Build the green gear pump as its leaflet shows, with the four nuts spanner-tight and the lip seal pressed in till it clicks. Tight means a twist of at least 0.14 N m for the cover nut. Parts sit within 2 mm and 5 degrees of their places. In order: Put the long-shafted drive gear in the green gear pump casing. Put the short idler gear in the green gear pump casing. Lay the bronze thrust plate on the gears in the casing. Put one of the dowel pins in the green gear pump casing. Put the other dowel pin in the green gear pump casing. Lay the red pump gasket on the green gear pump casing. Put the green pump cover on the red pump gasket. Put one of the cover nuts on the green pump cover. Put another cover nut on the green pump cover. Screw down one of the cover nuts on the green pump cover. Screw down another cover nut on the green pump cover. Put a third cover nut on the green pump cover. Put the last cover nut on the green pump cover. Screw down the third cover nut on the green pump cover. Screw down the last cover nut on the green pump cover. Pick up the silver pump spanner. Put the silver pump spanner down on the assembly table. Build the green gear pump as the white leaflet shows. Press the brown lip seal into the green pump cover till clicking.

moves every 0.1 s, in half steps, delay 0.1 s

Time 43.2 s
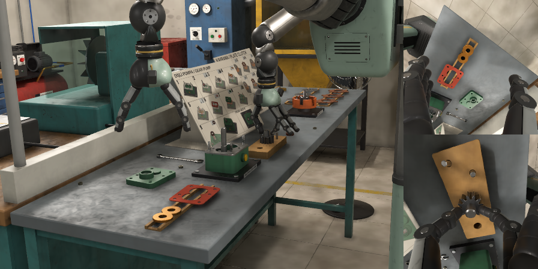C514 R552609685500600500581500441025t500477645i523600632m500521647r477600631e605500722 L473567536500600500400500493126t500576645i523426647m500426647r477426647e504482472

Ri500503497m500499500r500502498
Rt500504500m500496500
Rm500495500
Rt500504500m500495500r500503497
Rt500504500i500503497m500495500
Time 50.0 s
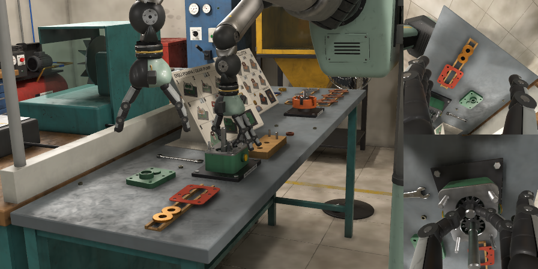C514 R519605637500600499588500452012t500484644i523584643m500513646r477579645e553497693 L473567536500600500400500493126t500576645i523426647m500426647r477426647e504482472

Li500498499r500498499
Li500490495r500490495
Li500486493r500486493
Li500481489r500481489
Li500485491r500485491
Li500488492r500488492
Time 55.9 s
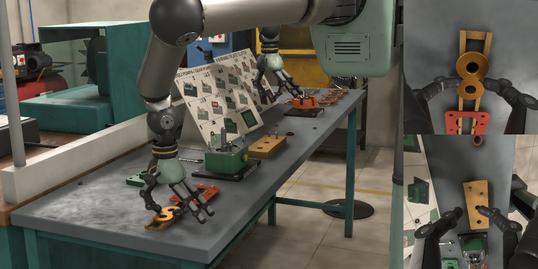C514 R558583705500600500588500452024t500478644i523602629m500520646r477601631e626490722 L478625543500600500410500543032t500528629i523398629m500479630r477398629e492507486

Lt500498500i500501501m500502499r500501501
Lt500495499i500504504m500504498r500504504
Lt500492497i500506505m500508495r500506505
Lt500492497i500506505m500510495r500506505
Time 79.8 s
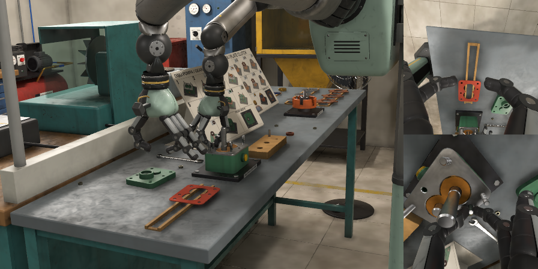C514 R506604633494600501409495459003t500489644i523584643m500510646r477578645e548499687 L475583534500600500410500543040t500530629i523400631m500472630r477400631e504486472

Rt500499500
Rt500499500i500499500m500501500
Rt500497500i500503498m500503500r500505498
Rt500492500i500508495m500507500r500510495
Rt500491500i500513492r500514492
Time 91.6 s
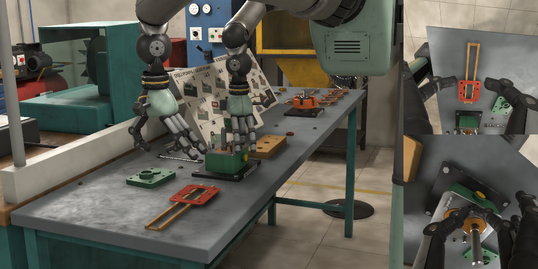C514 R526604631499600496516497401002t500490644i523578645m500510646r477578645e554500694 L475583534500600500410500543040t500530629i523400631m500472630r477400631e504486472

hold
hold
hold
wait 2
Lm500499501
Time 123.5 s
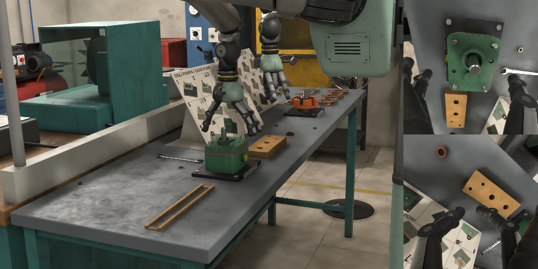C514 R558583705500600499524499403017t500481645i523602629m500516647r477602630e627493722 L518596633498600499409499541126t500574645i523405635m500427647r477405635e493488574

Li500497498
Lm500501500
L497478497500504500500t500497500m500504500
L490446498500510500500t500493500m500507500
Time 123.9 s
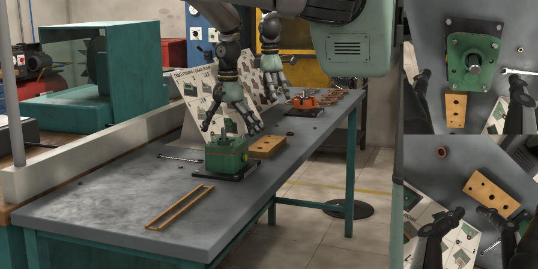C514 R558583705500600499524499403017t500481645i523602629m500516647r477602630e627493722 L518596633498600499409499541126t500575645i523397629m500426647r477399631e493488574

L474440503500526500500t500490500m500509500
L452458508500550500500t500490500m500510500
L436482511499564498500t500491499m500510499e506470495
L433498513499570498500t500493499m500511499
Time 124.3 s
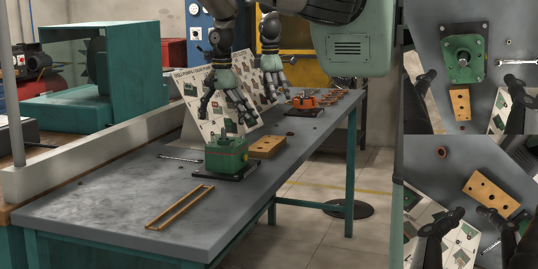C514 R558583705500600499524499403017t500481645i523602629m500516647r477602630e627493722 L512586634498600500420499560111t500565646i523397629m500437647r477399631e493480571

L436504513499570498500t500494499m500511500
L435506512500570500500t500494499m500511500
L435514512500568500500t500493500m500511498
L435526512500568500500t500492500m500511493
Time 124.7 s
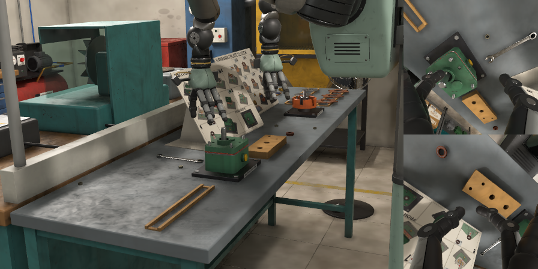C514 R558583705500600499524499403017t500481645i523602629m500516647r477602630e627493722 L497587638500600500461500592089t500557645i523397629m500450646r477399631e494477572

L444542510500560500500t500491500m500511489
L455556508500548500500t500491499m500510487e504544527
L469562507500534500500t500491495m500509491e495562517
L481562502503520500500t500491492m500509495e492568509
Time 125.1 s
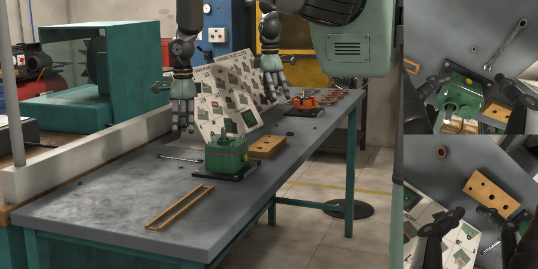C514 R558583705500600499524499403017t500481645i523602629m500516647r477602630e627493722 L484596640500600499505501600065t500549645i523397629m500466635r477399631e496482577

L492560499501512502500t500491489m500510498e495562507
L496556498501506502500t500491488m500506500e499562508
L502554499t500491491m500505500e500556510
L500552497t500492495m500504500e503552510
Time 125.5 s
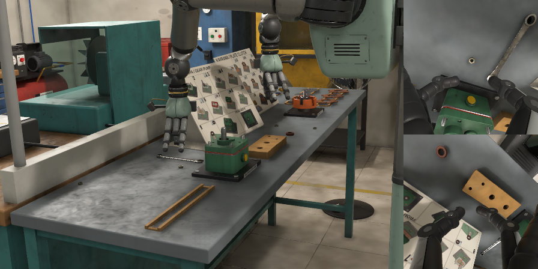C514 R558583705500600499524499403017t500481645i523602629m500516647r477602630e627494722 L481609641500600500516500599042t500536634i523397629m500476631r477399631e495495579

L502538499t500493499m500503500e506540508
Lt500494500
Lt500493501
Lt500497500m500503499r500499499
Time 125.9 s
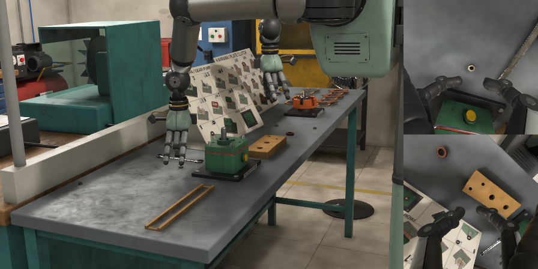C514 R558584705500600499524499403017t500481645i523602629m500516647r477602630e627493722 L481618641500600500516500599030t500528628i523397629m500480631r477399631e495503580

L502498496t500501500m500500499
L500516497t500498500m500499500
L497540497500502500500t500498499m500503499e509546508
L499548498t500494498i500503503m500509497r500501501e512554508
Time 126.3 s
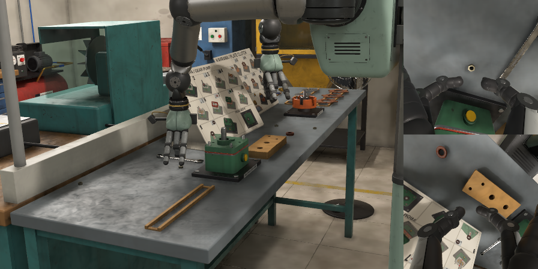C514 R558583705500600499524499403017t500481645i523602629m500516647r477602630e627493722 L481618641500600500516500599026t500525629i523397629m500481630r477399631e495504580

L500538497500502500500t500499500i500501500m500500501r500498498
L500520497t500499501i500500499m500496502
L502506496i500498498r500497497
hold
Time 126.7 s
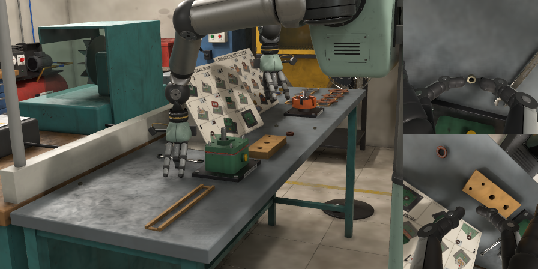C514 R558583705500600499524499403017t500481645i523602629m500516647r477602630e627493722 L481627641500600500517500599021t500522629i523399631m500483630r477400632e497512581

Lm500499500r500496497
Lt500498500m500501500r500497497
L500498497500506500500t500495500m500504500r500498498
L500498497500516500500t500494500m500505500
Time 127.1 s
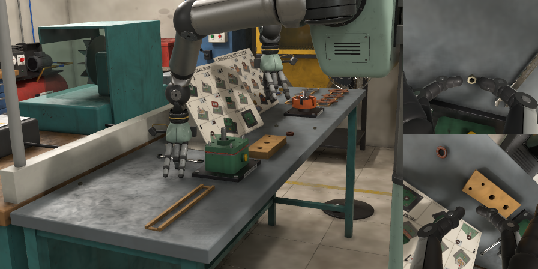C514 R558583705500600499524499403017t500481645i523602629m500516647r477602630e627493722 L481627641500600500517500599023t500521629i523397629m500480631r477398630e497512581

L500498497502516499500m500505500
Lt500497500m500505500
Lt500497500m500505500
Lt500497500m500505500
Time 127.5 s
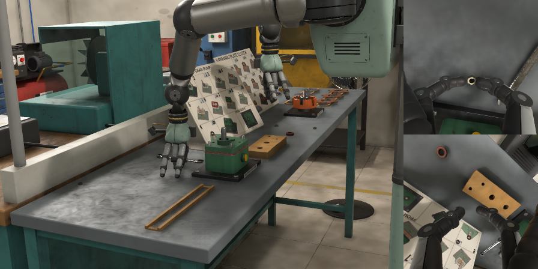C514 R558583705500600499524499403017t500481645i523602629m500516647r477602630e627493722 L481627641500600500526500597013t500516629i523397629m500485631r477397629e497511581

Lt500496499m500506499
Lt500500498m500502498
Lt500498497i500505504m500505496r500505504
Li500506505r500506505
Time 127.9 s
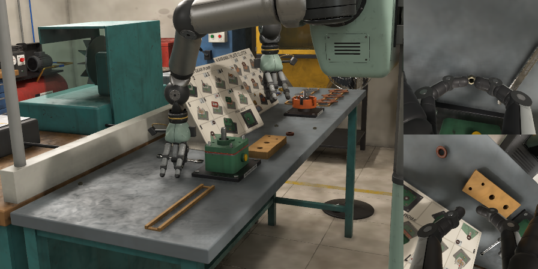C514 R558583705500600499524499403017t500481645i523602629m500516647r477602630e627493722 L481627641500600500526500597007t500515629i523398629m500490631r477398629e497511581

Lt500497499i500506505m500505498r500506505
Li500506505r500506505
Li500506505r500506505
L500494497i500507505r500507505
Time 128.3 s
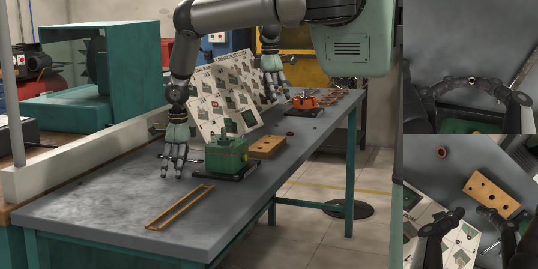C514 R558583705500600499524499403017t500481645i523602629m500516647r477602630e627493722 L481627641500600500526500597007t500515629i523404635m500490630r477404635e497511581

L500488497
L502482499i500506504
L502478496t500497498i500506503r500505503
L502462496
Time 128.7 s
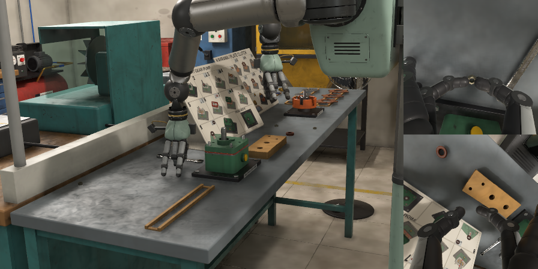C514 R558583705500600499524499403017t500481645i523602629m500516647r477602630e627493722 L481625641500600500526500597007t500515629i523411639m500490631r477410639e496510581

L502440496i500504502r500504502
L506426492500492500500i500504502r500503502
L516422487500478500500r500503502
L528432480500460500500
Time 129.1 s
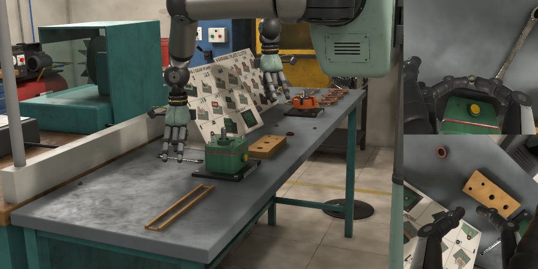C514 R558583705500600499524499403017t500481645i523602629m500516647r477602630e627493722 L481612640500600501521499598007t500515629i523417642m500490631r477415642e493501577

L538450471500444500500
L543460467500436500500
L544466469500434500500
L546468468500432500500
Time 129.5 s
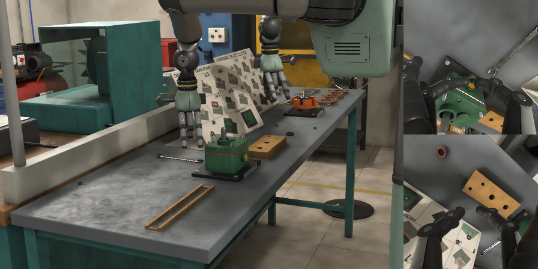C514 R558583705500600499524499403017t500481645i523602629m500516647r477602630e627493722 L488602636500600501485499599007t500515629i523418643m500490631r477416643e489496569

L546468468500432500500e492484481
L546468468500432500500e497468487
L546470468500432497500e499460486
L538494471500444497500e499488493
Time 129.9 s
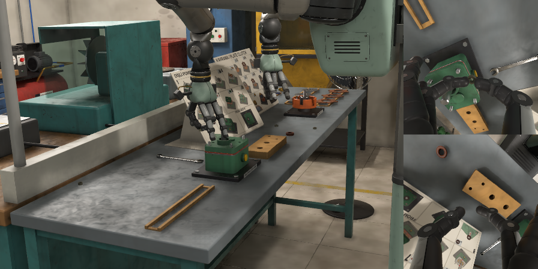C514 R558584705500600499524499403017t500481645i523602629m500516647r477602630e627493722 L500594629499600500434499575007t500515629i523418643m500490631r477416643e487492563

L523524481500462500500
L516534487499478498500
hold
hold
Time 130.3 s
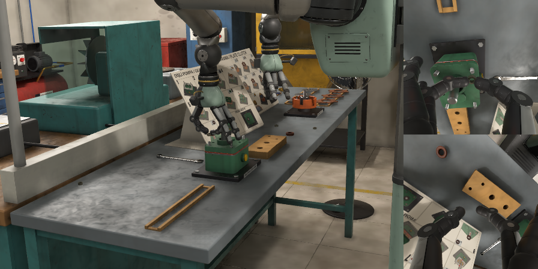C514 R558583705500600499524499403017t500481645i523602629m500516647r477602630e627493722 L504598625500600500417500556007t500515629i523418643m500490631r477416643e486493562

hold
hold
L500502497
L499508498
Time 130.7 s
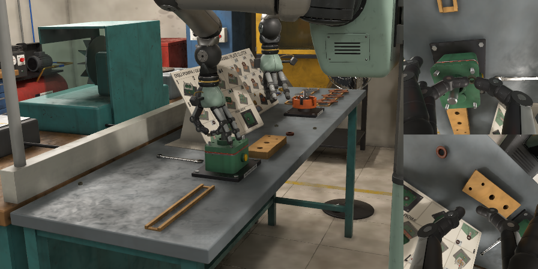C514 R558583705500600499524499403017t500481645i523602629m500516647r477602630e627493722 L504598625500600500417500556007t500515629i523418643m500490631r477416643e486493562

L499510498
L500510497
L502510496
L502510496
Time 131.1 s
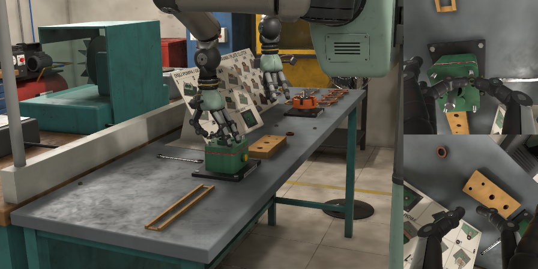C514 R558583705500600499524499403017t500481645i523602629m500516647r477602630e627493722 L504600625500600500417500556007t500515629i523418643m500490631r477416643e486495563

L500508497
L502506499
L502506499
L500506497
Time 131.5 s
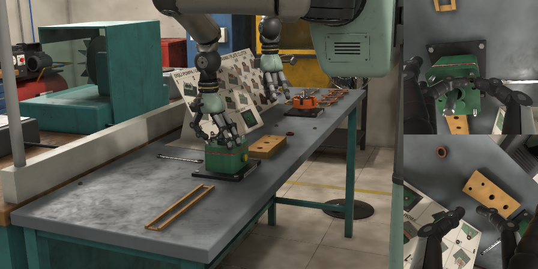C514 R558583705500600499524499403017t500481645i523602629m500516647r477602630e627493722 L504602625500600500417500556007t500515629i523418643m500490631r477416643e486496563

L500506497
L500504497
L500498497m500506497r500500499
hold
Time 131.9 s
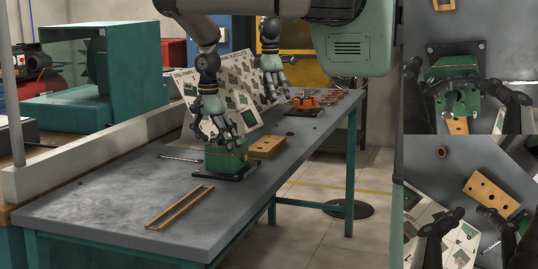C514 R558583705500600499524499403017t500481645i523602629m500516647r477602630e627493722 L504603625500600500417500556007t500515629i523418643m500490630r477416643e486497563

Lr500501500
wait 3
Rm500501500
Rt500492503m500509503
Rt500477505m500527505
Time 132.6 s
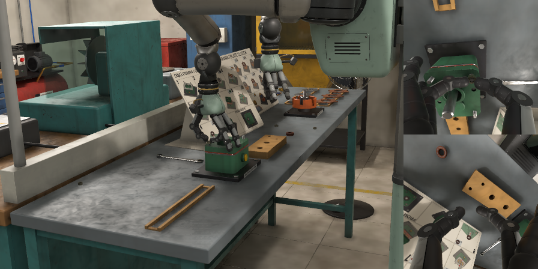C514 R558583705500600499524499403018t500481645i523602629m500517647r477602630e627493722 L504603625500600500417500556007t500515629i523418643m500490631r477416642e486497563

Rt500456503m500544502
Rt500451498m500546497
Rt500462495m500532495
Rt500480495
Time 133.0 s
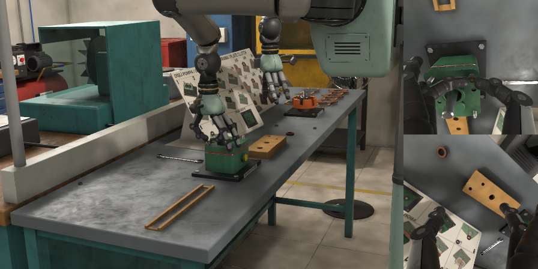C514 R558583705500600499524499403108t500438650i523602629m500564650r477602630e627493722 L504603625500600500417500556007t500515629i523418643m500490631r477416642e486497563

Rt500491496m500506498
hold
R507502502t500499499m500499500
R533520525t500504499m500495499
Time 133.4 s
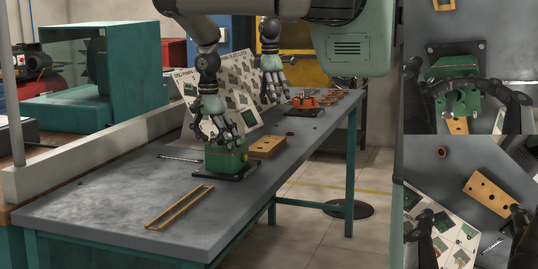C514 R558583705500600499524499403126t500426645i523602629m500574647r477602630e627493722 L504603625500600500417500556007t500515629i523418643m500490631r477416642e486497563

R562538550t500507500m500492500
R578546561t500510499m500491499
R578548561t500510500m500490500
R576548562502502499500t500509500m500490500
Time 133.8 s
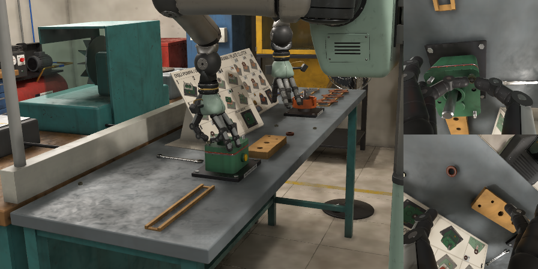C514 R571592716500600499524499403111t500434645i523602629m500563647r477602630e639499721 L504603625500600500417500556007t500515629i523418643m500490631r477416642e486497563

R575546560t500507500m500490500
R576546562t500506500m500489500
R577546563t500506500m500489500
R577548563t500507500m500489496
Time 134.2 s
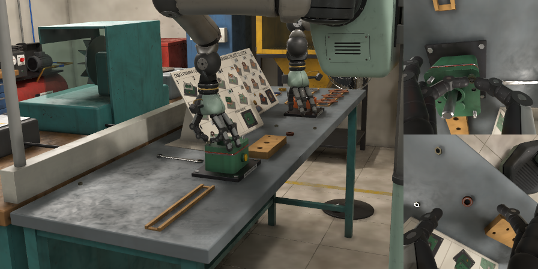C514 R587603731500600499524499403090t500443646i523602629m500550647r477602630e653504716 L504603625500600500417500556007t500515629i523418643m500490631r477416642e486497563

R578548561t500508499m500489491
R579546562502502499500t500508499m500489487
R571542558t500509497m500490488
R542524536t500509494m500490492
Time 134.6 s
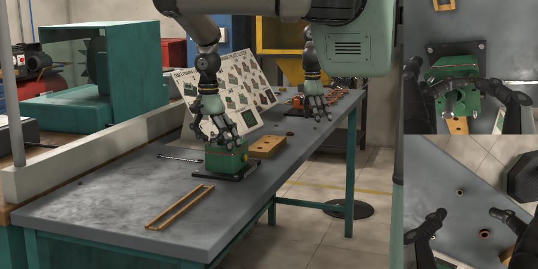C514 R604614745500600499523499403066t500451645i523602629m500535636r477602630e659505713 L504603625500600500417500556007t500515629i523418643m500490631r477416642e486497563

R516506510t500509491m500490496
Rt500509488m500494499
Rt500509489m500495500
Rt500509493m500495500
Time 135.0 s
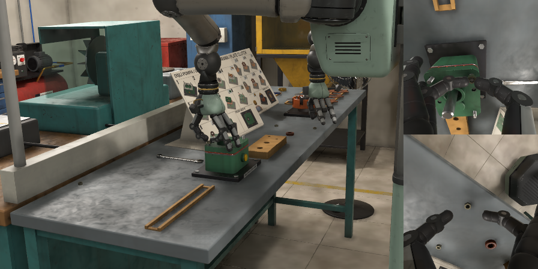C514 R608616748500600499523499403043t500464634i523602629m500525630r477602630e660505712 L504603625500600500417500556007t500515629i523418643m500490631r477416642e486497563

Rt500508497
R499498498t500507499
R497498497t500506500
Rt500502500
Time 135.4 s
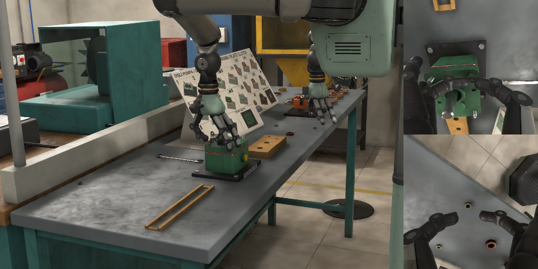C514 R607616748500600499523499403030t500473628i523602629m500520630r477602630e660505712 L504603625500600500417500556007t500515629i523418643m500490631r477416642e486497563

Rt500502500i500499501m500497499
Rt500501500i500501500m500499500
Rt500504500
R497510500501504502500t500502499i500499501m500498499
R493534504501510502500t500501500i500499500m500501500
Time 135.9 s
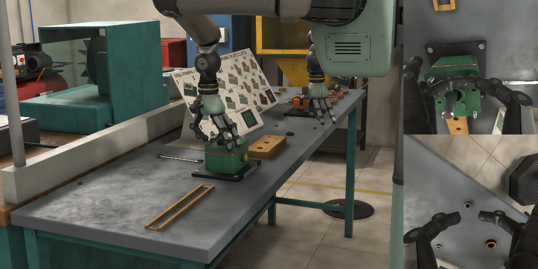C514 R607616748500600500522500403025t500476629i523603629m500519630r477602630e660505713 L504603625500600500417500556007t500515629i523418643m500490631r477416642e486497563

R494546505500510500500t500502500i500501499
R497538503
R499522498t500501500i500504497m500501501
hold
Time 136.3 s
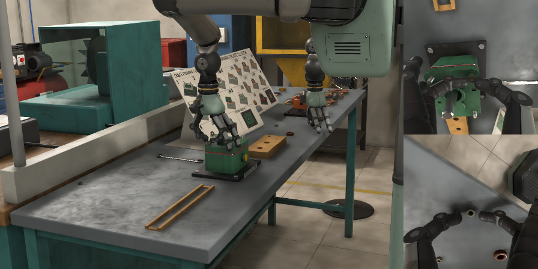C514 R606625749500600499517499402024t500478629i523601631m500520630r477602630e654505716 L504603625500600500417500556007t500515629i523418643m500490631r477416642e486497563

R502498496i500501499
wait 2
Rt500502500m500498500
Rt500505500m500495500
Rm500495500
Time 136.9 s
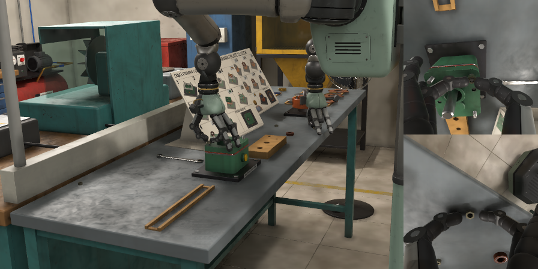C514 R606626749500600499517500402024t500478629i523603629m500520631r477602630e653505716 L504603625500600500417500556007t500515629i523418643m500490631r477416642e486497563

Rt500504500m500495500
R500498497t500503500m500495500
Rt500503500m500495500
Rt500503500m500495500
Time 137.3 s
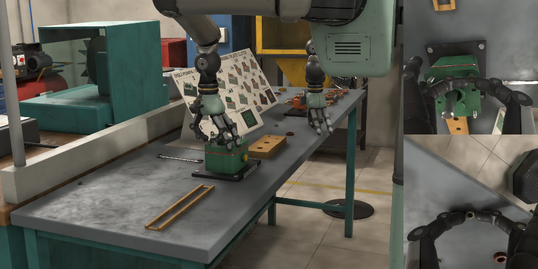C514 R606626749500600499517500402013t500483629i523603629m500514631r477602630e653505716 L504603625500600500417500556007t500515629i523418643m500490631r477416642e486497563

Rt500504500m500495500
Rt500500499i500499501m500498498
R500500497t500502498i500496504m500495496r500497503
Ri500494505r500494505
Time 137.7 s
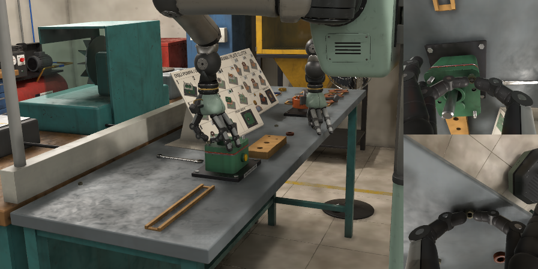C514 R606626749500600500517500402009t500484629i523602629m500511631r477602630e653505716 L504603625500600500417500556007t500515629i523418643m500490631r477416642e486497563

Rt500503498i500493506m500494497r500493506
Ri500494505m500495498r500494505
Ri500496503r500494505
R502500499r500493505
hold
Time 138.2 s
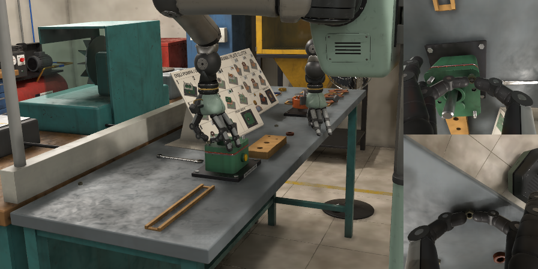C514 R606626749500600499517499402008t500485628i523593637m500510630r477598633e653505716 L504603625500600500417500556007t500515629i523418643m500490631r477416642e486497563

hold
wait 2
Rr500494505
hold
hold
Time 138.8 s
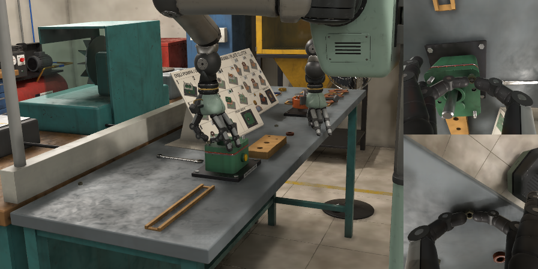C514 R606626749500600499518499402008t500485628i523592638m500510630r477597634e653505716 L504603625500600500417500556007t500515629i523418643m500490631r477416642e486497563

R502490499
R502482499
R500476497
R493470488503496500500
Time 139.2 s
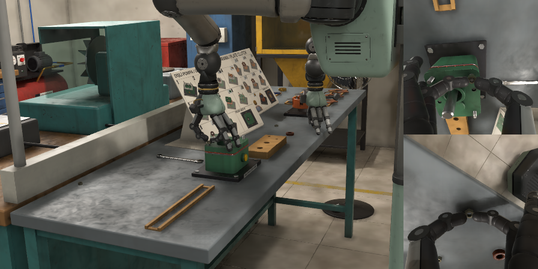C514 R606624749500600499517499402007t500485628i523592638m500510630r477592638e654505715 L504603625500600500417500556007t500515629i523418643m500490631r477416642e486497563

R472470456503482500500
R448474424500466500500
R440478410499460498500
R438478408500460500500
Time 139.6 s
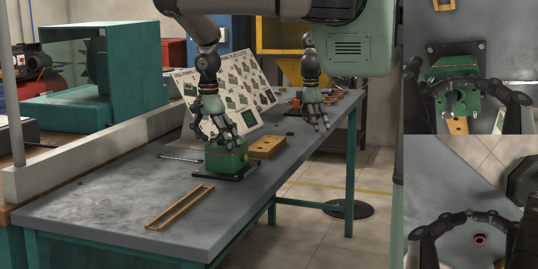C514 R598618738500600500534500406007t500485628i523592638m500510630r477591638e656505714 L504603625500600500417500556007t500515629i523418643m500490631r477416642e486497563

R437478407500458500500
R438478408500458500500
R437478410498458501500
R440480410497460500500
